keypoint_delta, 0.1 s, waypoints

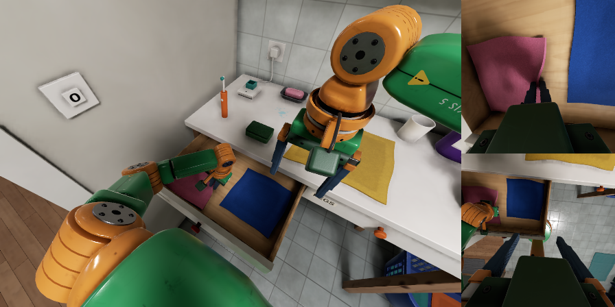R 126 288 170, 0 100 0, 84 0 -55, 80. L -65 588 320, -21 97 13, 80 25 -54, 7. Camera 1343, 0 78 63, 100 0 0

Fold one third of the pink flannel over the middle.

R500500500500500500500500500 L502501498496498503503500498
